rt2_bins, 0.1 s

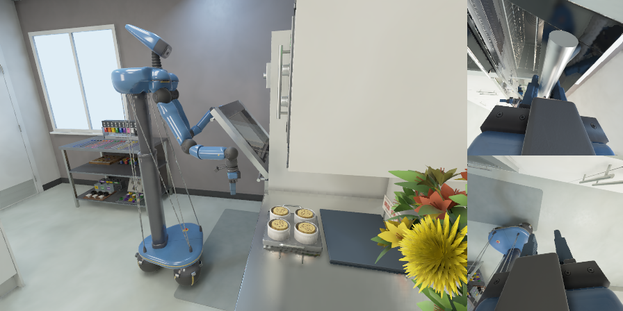R 467 -545 67, 1 0 -100, 0 -100 0, 37. L 551 262 426, 70 -71 7, -7 2 100, 28. Base. Camera 355 -1758 663, 10 95 -30, 99 -11 -2

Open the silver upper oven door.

0 128 128 128 128 128 128 155 116 133 112 127 127 128 228 128 128 128
